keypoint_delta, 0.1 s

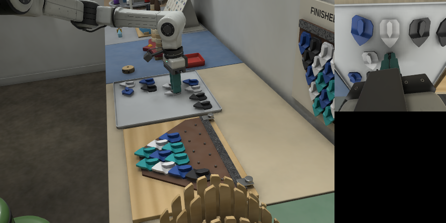R -17 510 1096, 0 100 0, 33 0 -94, 7. Base. Camera 1334, -5 48 88, 100 10 0

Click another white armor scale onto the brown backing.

R500492500502499495498499507
